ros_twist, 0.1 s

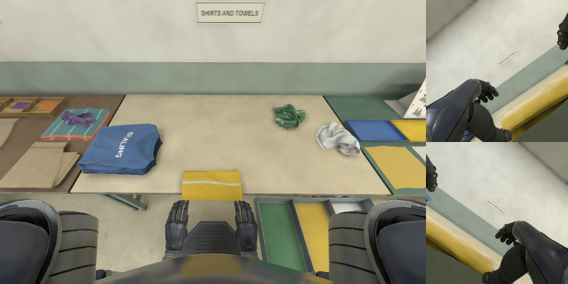R 214 -103 850, 86 7 -50, 50 4 87, 73, tips 15 3 125, 21 91 126, 4 91 125, -13 91 121, -27 90 109. L 217 115 851, 86 -8 -50, -50 5 -87, 73, tips 15 -3 125, 21 -91 125, 4 -91 125, -13 -91 121, -27 -91 109. Base. Head 0 54. Camera 103 0 1514, 58 0 -81, 0 -100 0

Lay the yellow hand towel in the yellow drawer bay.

right_twist: {linear: {x: 0.011, y: 0.001, z: -0.026}, angular: {x: 0.00, y: 0.00, z: 0.00}}
right_gripper: {position: 0.075}
right_thumb: {thumb_x: 0.000, thumb_y: -0.025, thumb_z: 0.000}
right_index: {index_x: 0.001, index_y: 0.029, index_z: 0.001}
right_middle: {middle_x: 0.000, middle_y: 0.025, middle_z: 0.000}
right_ring: {ring_x: 0.000, ring_y: 0.027, ring_z: 0.001}
right_little: {little_x: -0.002, little_y: 0.022, little_z: -0.010}
left_twist: {linear: {x: 0.011, y: 0.001, z: -0.026}, angular: {x: 0.00, y: 0.00, z: 0.00}}
left_gripper: {position: 0.075}
left_thumb: {thumb_x: 0.000, thumb_y: 0.025, thumb_z: 0.000}
left_index: {index_x: 0.000, index_y: -0.024, index_z: 0.000}
left_middle: {middle_x: 0.002, middle_y: -0.021, middle_z: -0.007}
left_ring: {ring_x: 0.000, ring_y: -0.032, ring_z: -0.004}
left_little: {little_x: -0.003, little_y: -0.020, little_z: -0.009}
cmd_vel: {linear: {x: 0.000, y: 0.000}, angular: {z: 0.00}}
head: {pan: 0.00, tilt: 0.00}
